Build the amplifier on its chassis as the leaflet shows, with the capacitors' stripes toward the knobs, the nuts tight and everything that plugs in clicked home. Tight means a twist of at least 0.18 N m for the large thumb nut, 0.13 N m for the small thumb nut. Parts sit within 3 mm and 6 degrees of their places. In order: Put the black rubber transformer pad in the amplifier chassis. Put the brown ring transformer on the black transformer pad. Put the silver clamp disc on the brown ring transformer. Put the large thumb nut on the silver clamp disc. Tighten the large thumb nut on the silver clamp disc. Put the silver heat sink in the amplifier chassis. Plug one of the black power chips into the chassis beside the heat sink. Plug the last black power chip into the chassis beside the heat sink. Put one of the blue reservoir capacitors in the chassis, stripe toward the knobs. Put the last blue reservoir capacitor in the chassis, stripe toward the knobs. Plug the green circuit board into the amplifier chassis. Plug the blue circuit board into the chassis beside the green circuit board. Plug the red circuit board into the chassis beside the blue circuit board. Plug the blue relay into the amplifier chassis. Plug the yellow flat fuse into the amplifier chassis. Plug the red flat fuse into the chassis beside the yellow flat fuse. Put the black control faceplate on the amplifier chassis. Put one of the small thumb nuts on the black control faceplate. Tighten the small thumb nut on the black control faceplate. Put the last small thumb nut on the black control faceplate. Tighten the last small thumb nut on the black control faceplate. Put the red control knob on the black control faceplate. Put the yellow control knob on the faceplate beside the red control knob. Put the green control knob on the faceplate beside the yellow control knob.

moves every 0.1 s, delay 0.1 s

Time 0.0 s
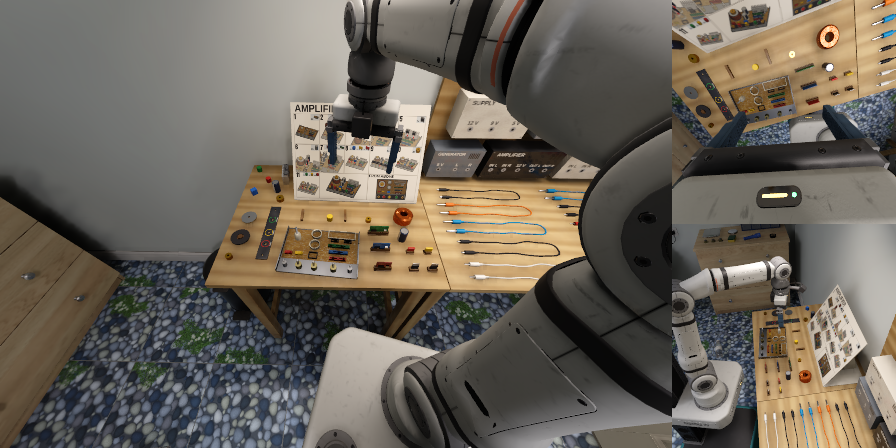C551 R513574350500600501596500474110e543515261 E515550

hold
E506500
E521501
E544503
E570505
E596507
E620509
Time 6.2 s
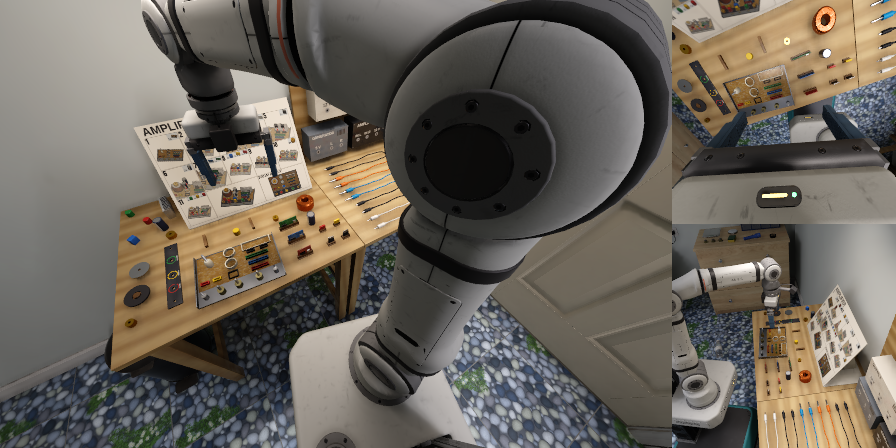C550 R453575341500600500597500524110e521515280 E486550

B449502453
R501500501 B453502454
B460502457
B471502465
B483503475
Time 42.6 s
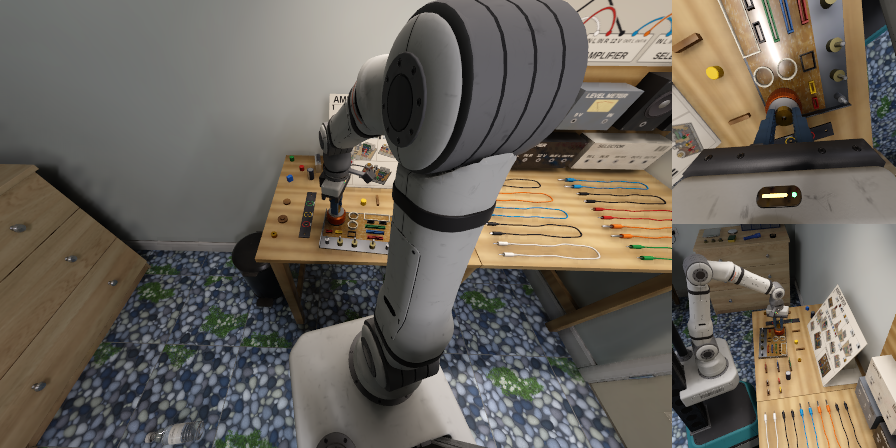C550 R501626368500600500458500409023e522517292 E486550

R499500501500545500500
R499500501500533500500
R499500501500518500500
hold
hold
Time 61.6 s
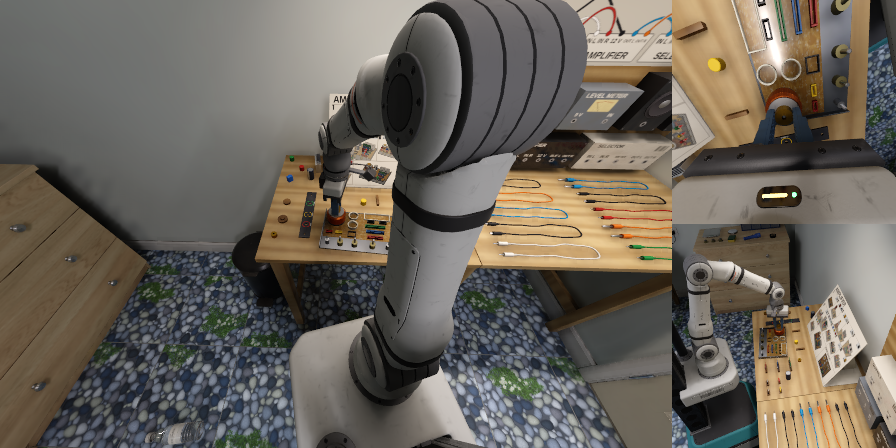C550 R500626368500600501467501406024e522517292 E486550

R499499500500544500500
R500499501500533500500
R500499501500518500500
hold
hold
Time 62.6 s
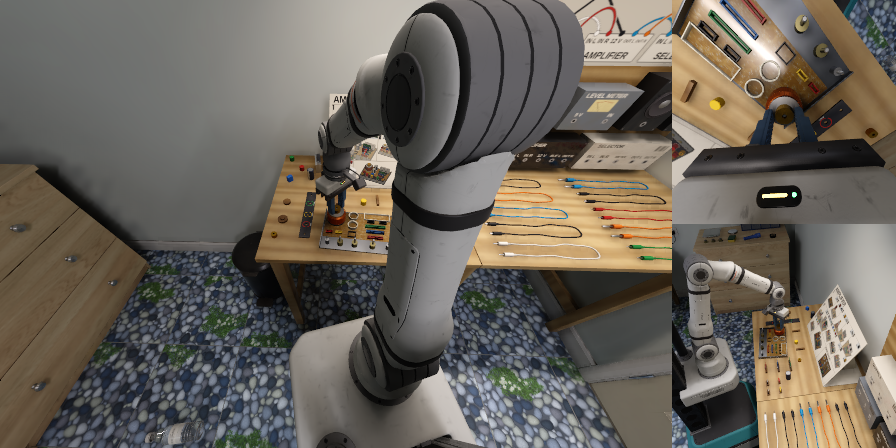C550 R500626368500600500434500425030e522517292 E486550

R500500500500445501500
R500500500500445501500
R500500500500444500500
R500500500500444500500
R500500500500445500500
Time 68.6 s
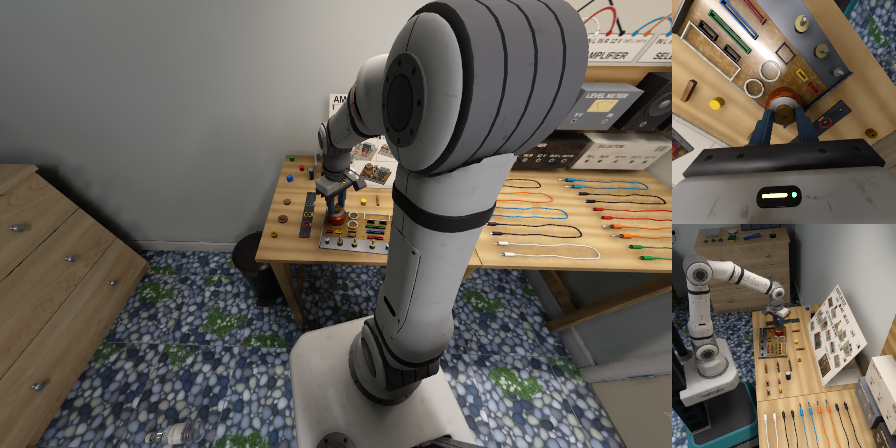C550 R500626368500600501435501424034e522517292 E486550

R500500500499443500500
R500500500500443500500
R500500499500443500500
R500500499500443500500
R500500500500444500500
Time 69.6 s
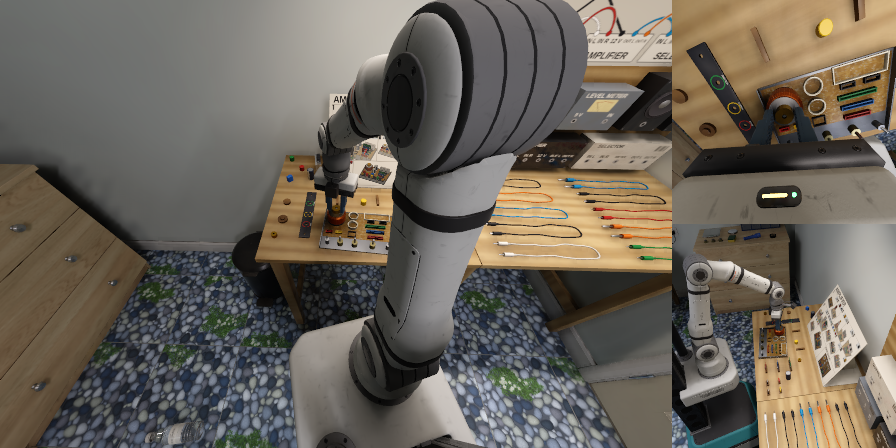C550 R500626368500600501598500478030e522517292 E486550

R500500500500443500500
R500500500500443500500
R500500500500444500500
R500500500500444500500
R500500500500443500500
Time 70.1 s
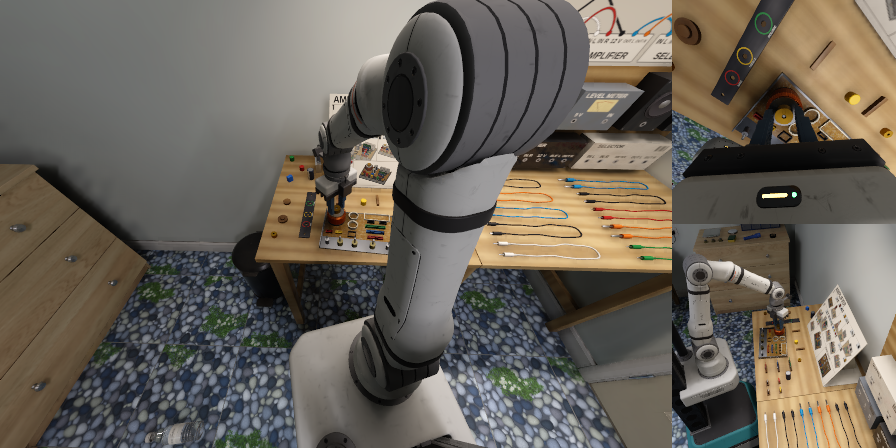C550 R500626368500600501561500579030e522517292 E486550

R500500500500443500500
R500499500500443500500
R500499500500443500500
R500500500500443500500
R500500500500444500500
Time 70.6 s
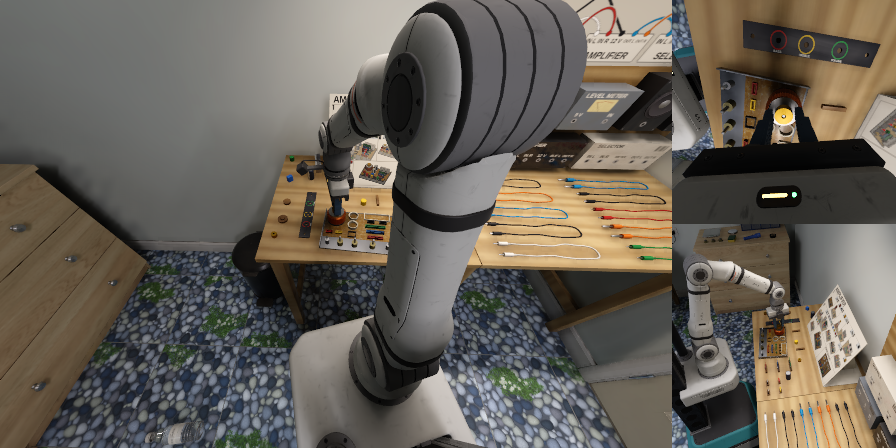C550 R500626368500600500462500593030e522517292 E486550

R500500500500444500500
R500500500501443500500
R500500500501445500487
R500500500500455500500
R500500500500469500500
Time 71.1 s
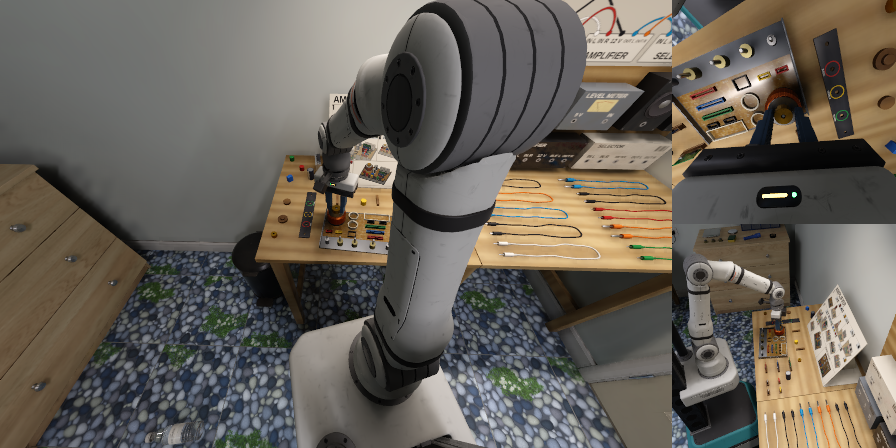C550 R500626368500600501404500526030e522517292 E486550

R500500500500492500500
R500499499500515500500
R500499499500535500500
R500499499500548500500
R500499499500553500500
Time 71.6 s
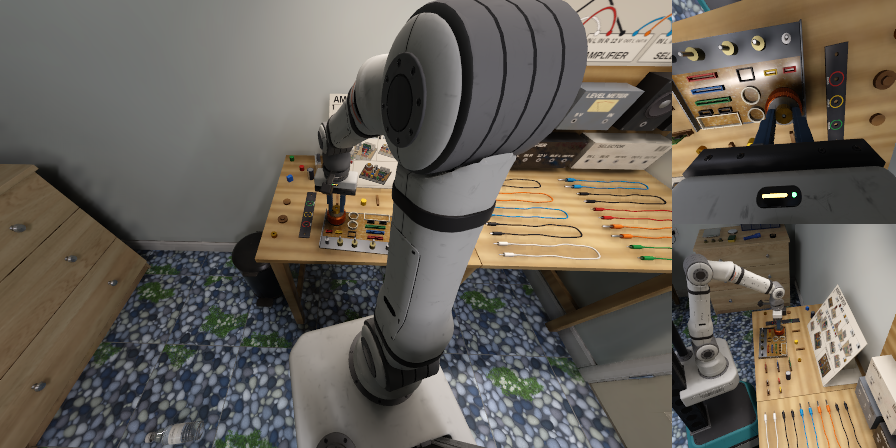C550 R500626368500600501403500525023e522517292 E486550

R500499500500553500500
R499499500500553500500
R499499500500553500500
R499499500500553500500
R499499500500553500500
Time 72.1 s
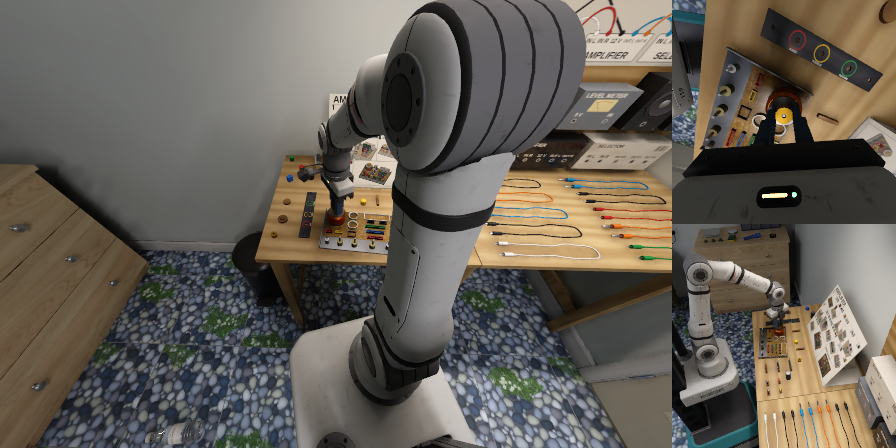C550 R501626368500600500473500596023e522517292 E486550

R499499500500553500500
R499499500500553500500
R499499500500553500500
R499499501500552500500
R499499501500547500500
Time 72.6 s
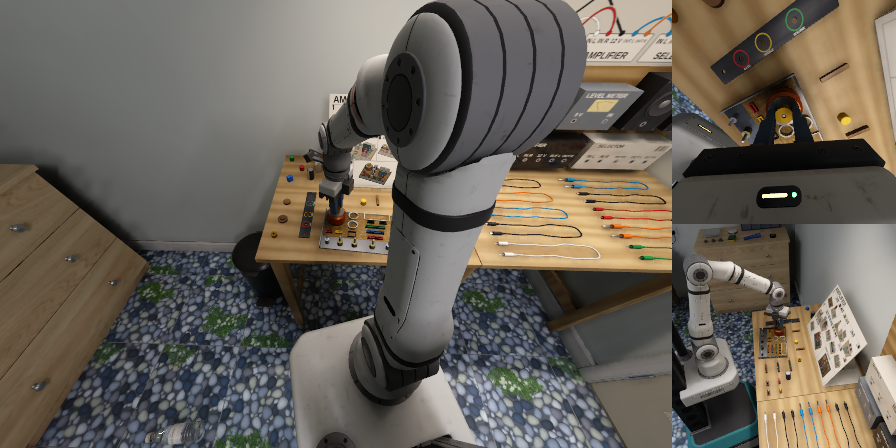C550 R501626368500600500556500583023e522517292 E486550

R499499501500540500500
R499499501500530500500
R499499501500522500500
R500499501500514500500
R500499501501509500500
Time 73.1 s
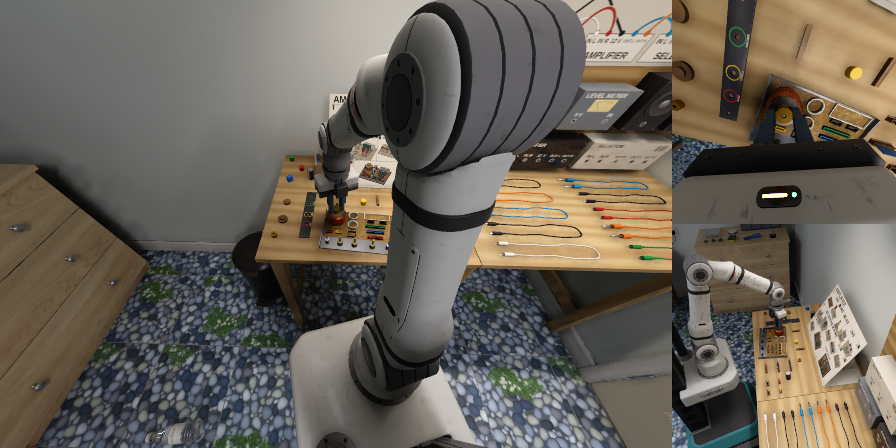C550 R500626368500600500595500532023e522517292 E486550

hold
hold
hold
R500499501500515500500
R500499501500528500500
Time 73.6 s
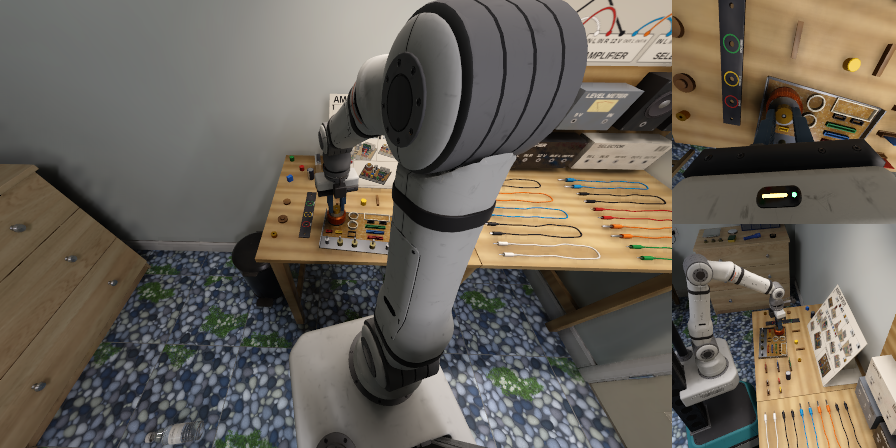C550 R500626368500600500597500524023e522517292 E486550

R500499501500525500500
R500499501500515500500
R500499501500507500500
hold
hold
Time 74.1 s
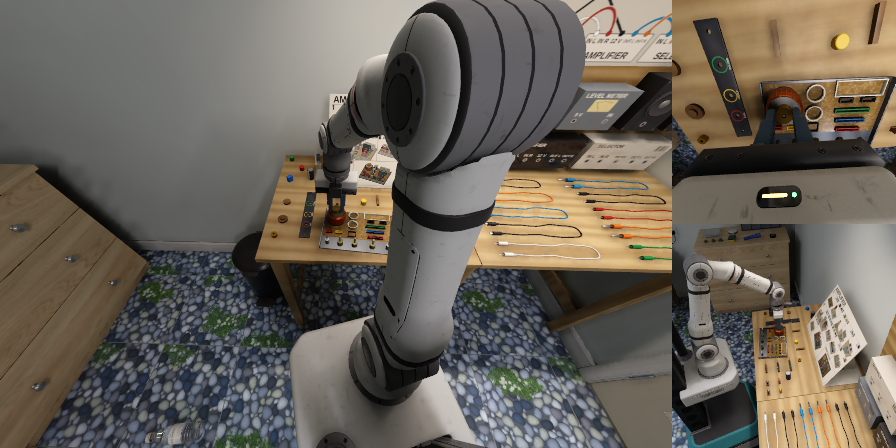C550 R500626368500600500600500492023e522517292 E486550

R500499501501516500500
R500499501501529500500
R500499501500526500500
R500499501500515500500
R500499501500507500500
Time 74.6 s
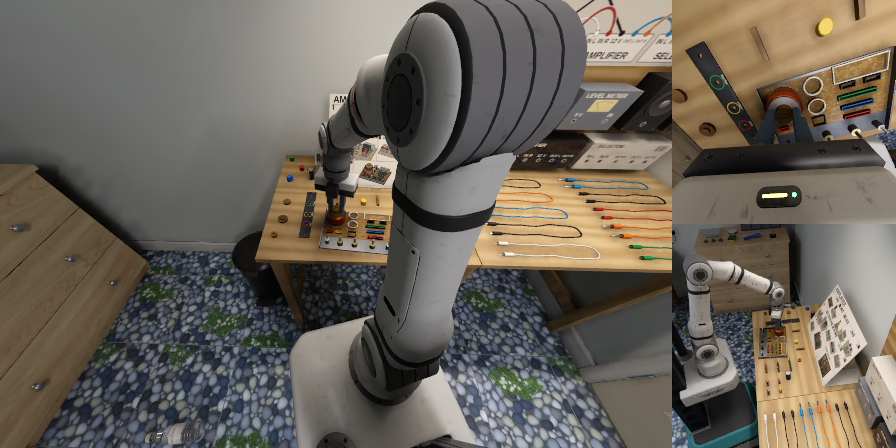C550 R500626368500600500594500465024e522517292 E486550

hold
hold
R500499500500502500514
R500499500500502500511
hold
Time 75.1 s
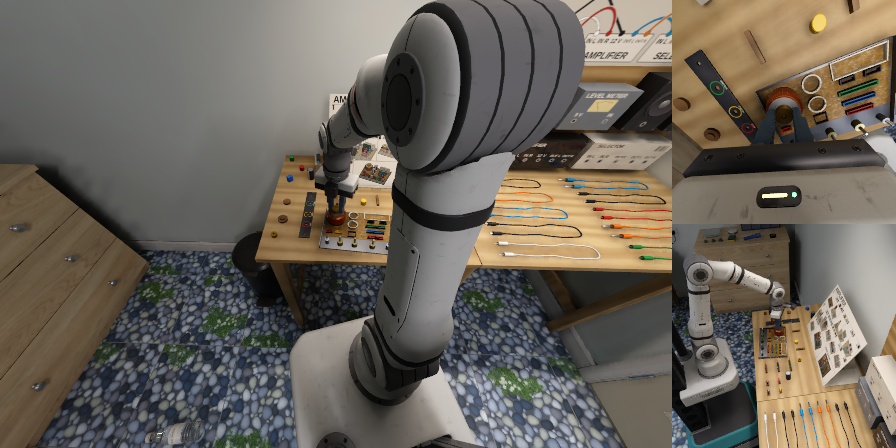C550 R500626368500600500592500460024e522517292 E486550

hold
hold
hold
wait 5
R500501500
hold
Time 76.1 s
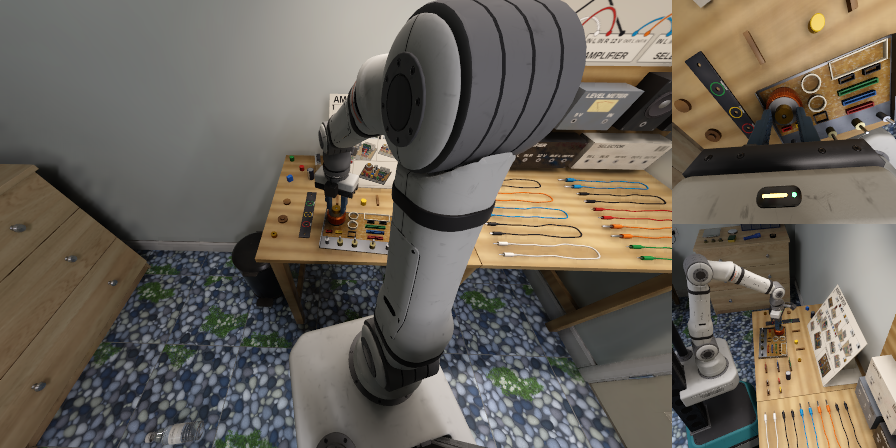C550 R500626368500600500591500459035e522517292 E486550

R500500500
hold
R500498500
R500492500
R500484500
R500474500
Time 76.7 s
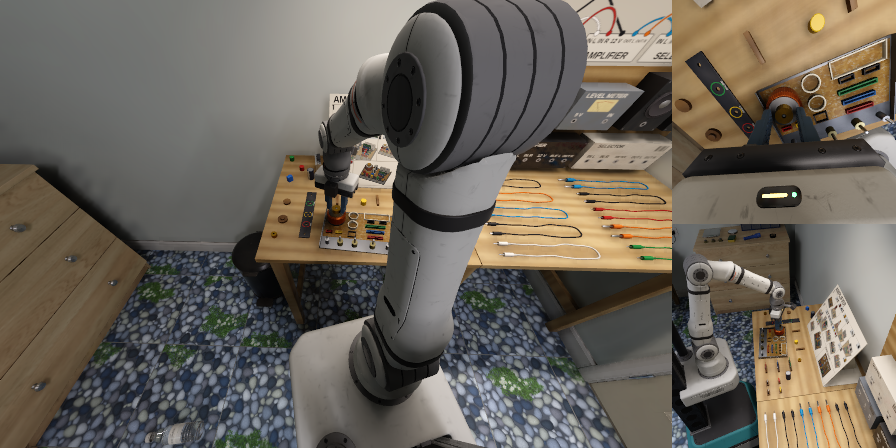C550 R500625368500600500591500459035e523517292 E486550

R500468501500500500540
R498470508501504499540
R495478519501509498540
R491487534500515497540
R489493547500518496539
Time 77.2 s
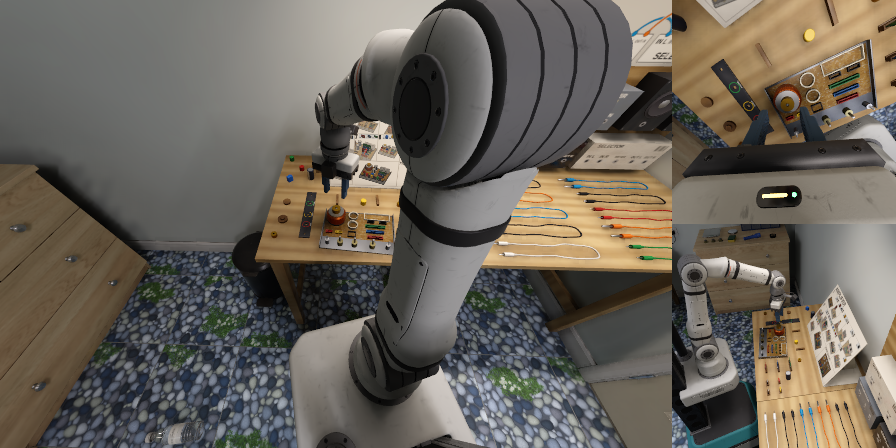C550 R499611372501600501589500453049e523516289 E486550

R487497553501520495500
R486499554502520495500
R486500554503520496500
R486501555503520496500
R486501554503520496500
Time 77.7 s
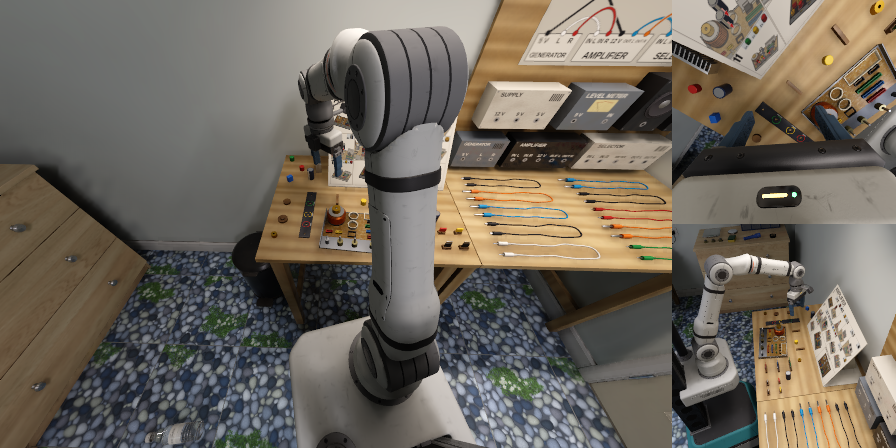C550 R492609401510599501564494423088e513527318 E486550

R486502554504520496500
R486504554504520496500
R486508554504520496500
R487516550505519496500
R489523543505518496500
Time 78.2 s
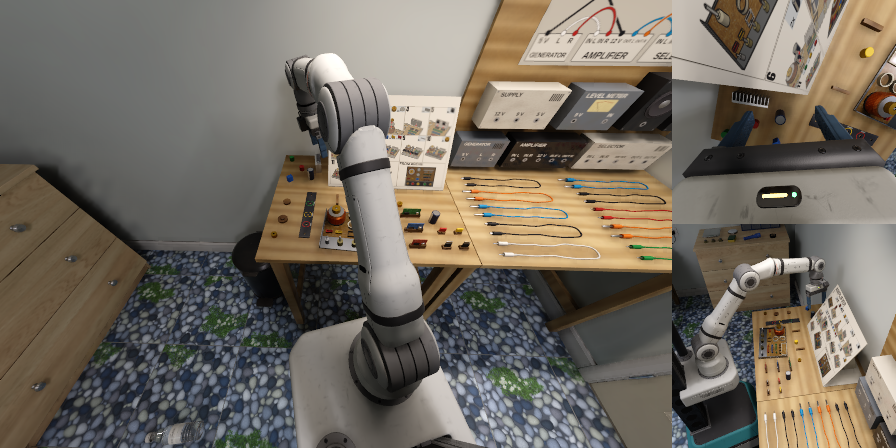C550 R485612430518598501531496405088e503549343 E486550

R493530528504515497500
R497533515503510498500
R500525505502505499500
R500516501
R500508500
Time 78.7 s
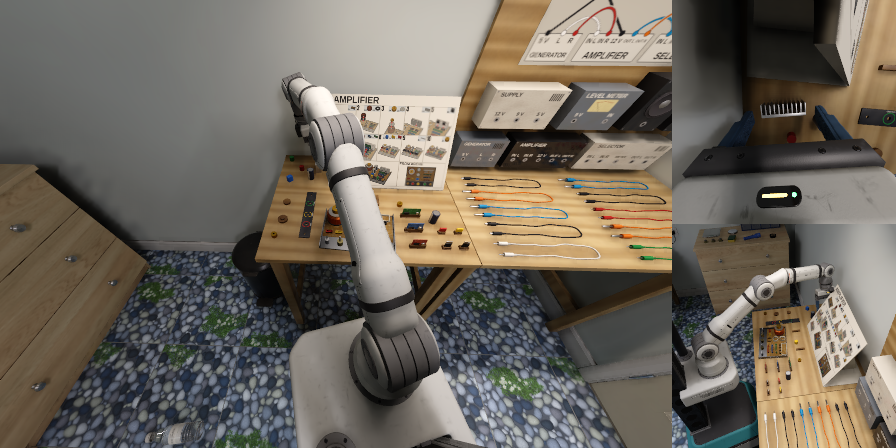C550 R482625440522597502511500401088e500560351 E486550

hold
hold
R500505500
R500510500501500500500
R500515500
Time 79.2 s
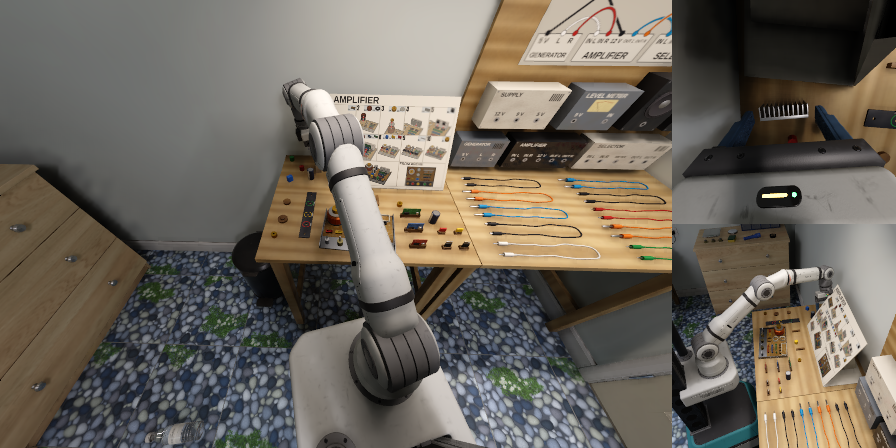C550 R482629440522597503511500401088e500561351 E486550

R499516500500500500492
R500514500500500500500
R500509501
R500503500
R500502500
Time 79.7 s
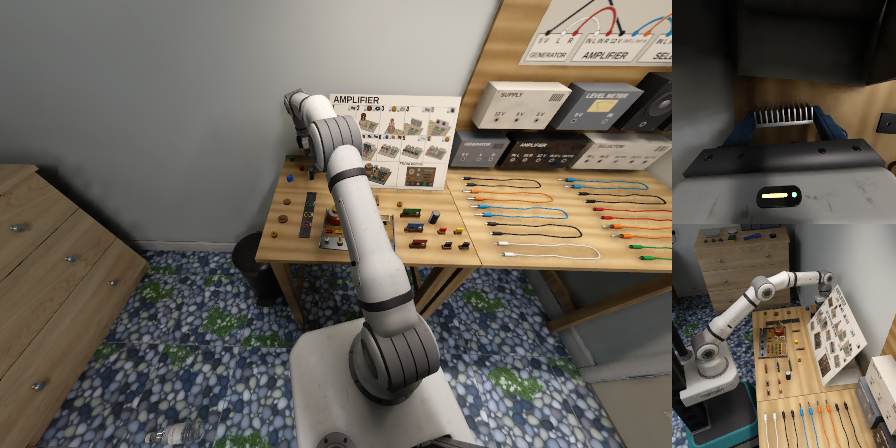C550 R482635441522597503511501401080e499562352 E486550

hold
R500499500500500500485
R500499500
hold
hold
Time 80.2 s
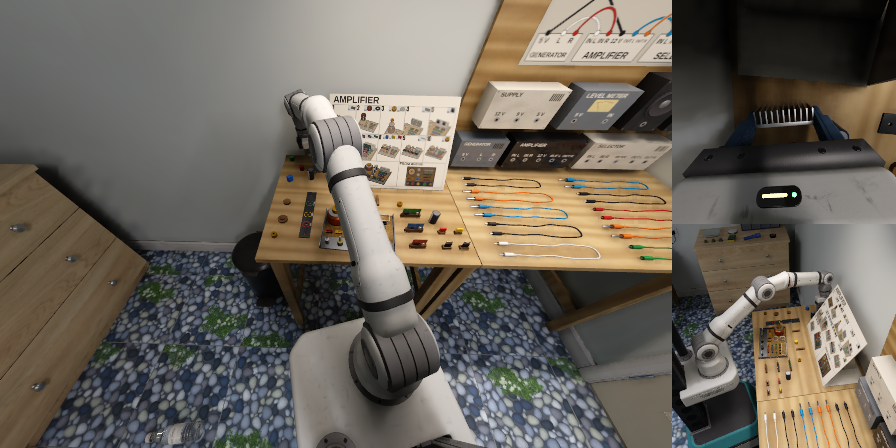C550 R482635440522597503511501401075e499562352 E486550

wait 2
R500492499500498500500
R500482497500495501500
R499469489500491501500
R498462478499487501500
R497464464499484502500
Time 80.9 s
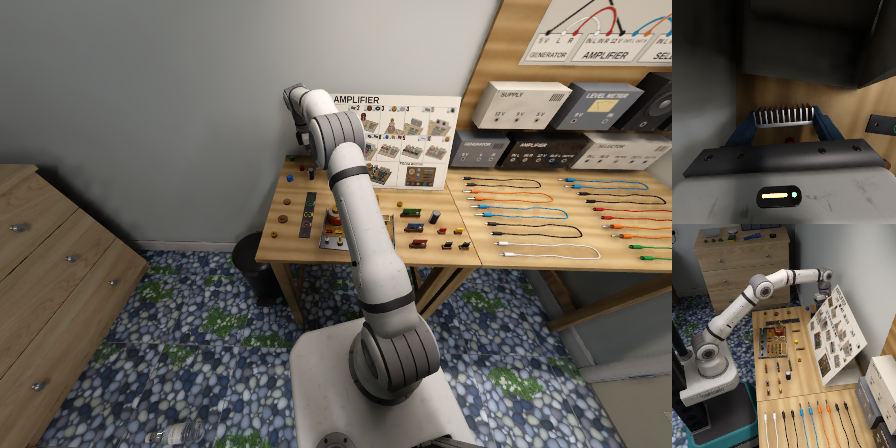C550 R482629439521598505518501402075e500557349 E486550

R497473453499482502500
R496484446499482501500
R495491443499482501500
R498496443499482501500
R503498443499482501500
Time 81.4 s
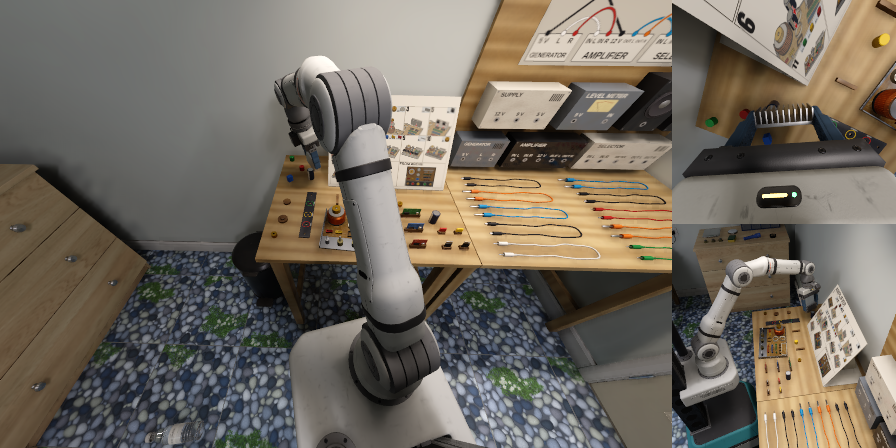C550 R480617415517598510548501412075e505534326 E486550

R511500444499482500500
R519500447499482500500
R529499453499483500500
R538500460500483500500
R546500469500482500500
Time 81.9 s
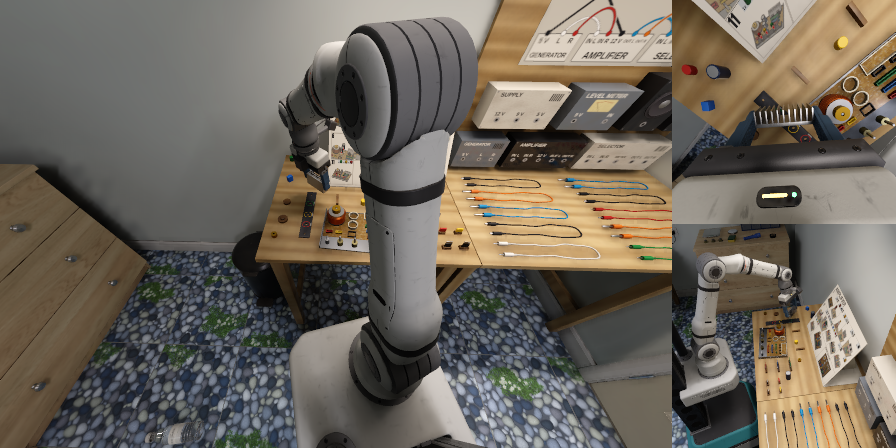C550 R487616387512598514574501433075e515520301 E486550

R551499476500482500500
R553501482501482499500
R554503485501482499500
R554508487501483499500
R552514488501483499500
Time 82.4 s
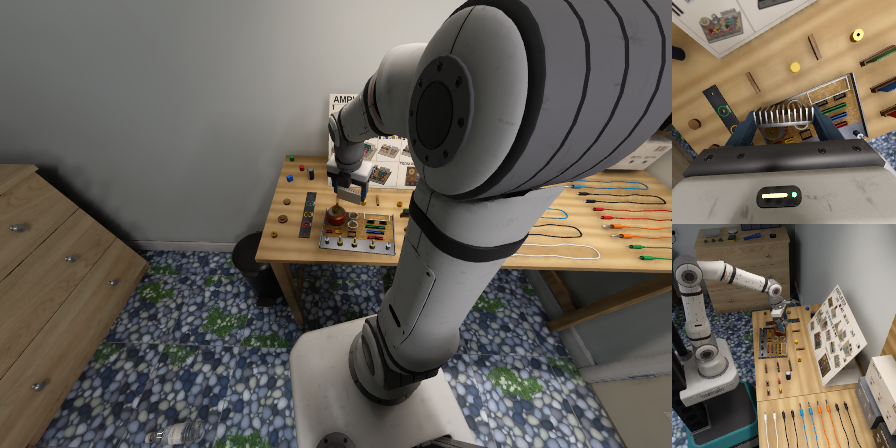C550 R517617373506598519593501464075e527515280 E486550

R542521490502484498500
R530526494502486498500
R516524498501491498500
R507517499500494499500
R501508499
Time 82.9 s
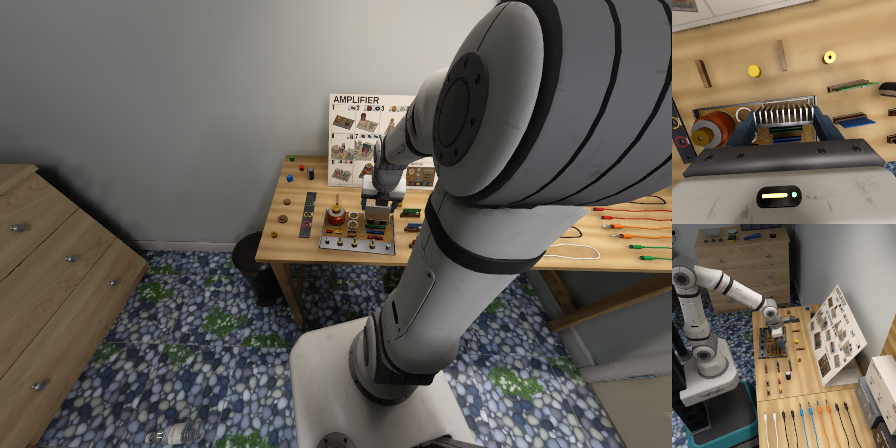C550 R533628369503597523599500486075e529515281 E486550

R500502500
hold
hold
R500501500
R500503500
R500505500
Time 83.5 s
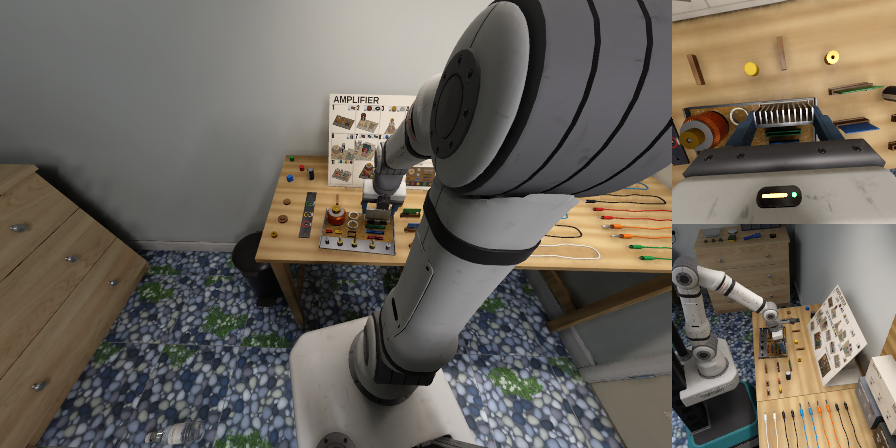C550 R533630369503597523599500489075e529515283 E486550

R500506500
R500505500
R500503500
R500501500
hold
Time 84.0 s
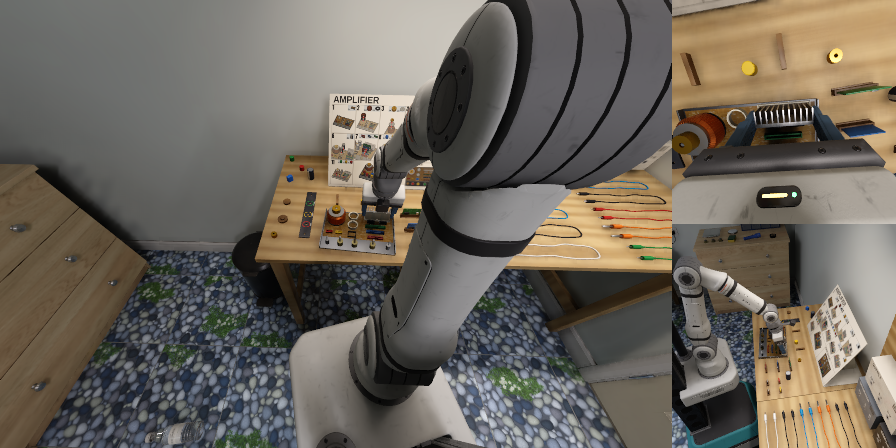C550 R533633369503597523599500489075e529515285 E486550

hold
R500500500500500500514
R500500500500500500510
hold
hold
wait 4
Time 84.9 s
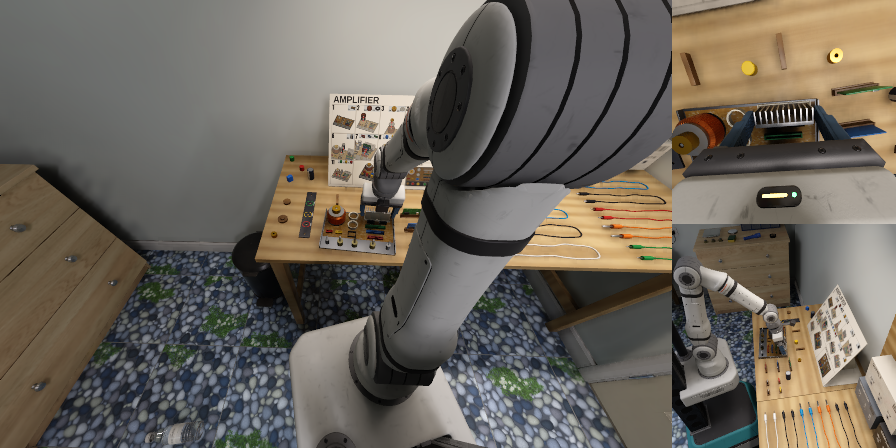C550 R533633369503597523599500489085e529515285 E486550

R500492500
R501484500
R503475497
R509471494498499500500
R522474487496499500500
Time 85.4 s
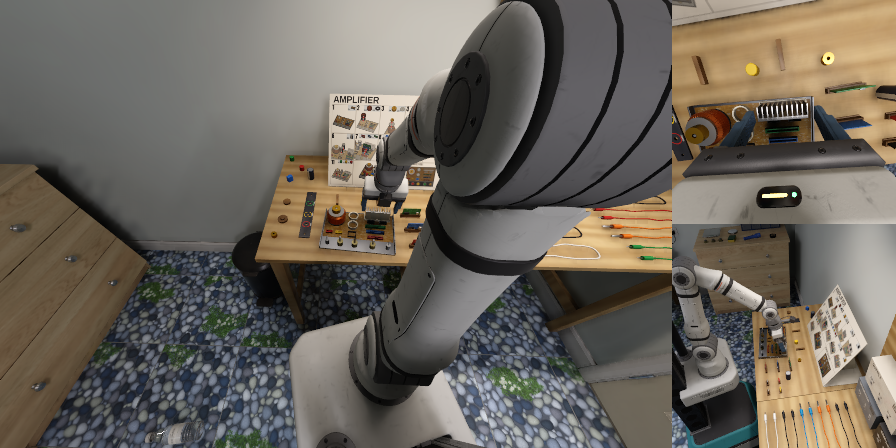C550 R534625369503597522599500489085e529515280 E486550

R536481479495498500460
R545489474494498501460
R548495472494498500460
R549500472494498500460
R549502471494497500460
